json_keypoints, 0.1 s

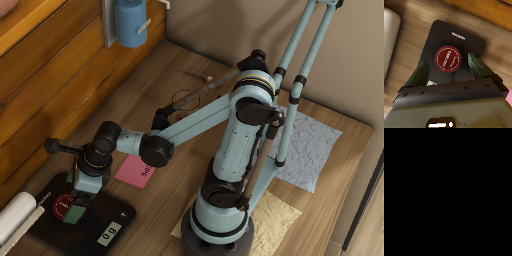R 296 114 73, 33 23 -91, 55 -83 0, 94. Camera -280 694 1206, 30 -59 -75, -87 -50 4
{"arm": {"points": [256.0, 86.7, 183.0, 264.6, 161.5, 73.5, 327.6, 66.5, 73.0]}}

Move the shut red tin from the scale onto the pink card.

{"arm": {"points": [258.7, 88.9, 169.5, 267.2, 163.6, 60.0, 330.4, 68.7, 59.5]}}
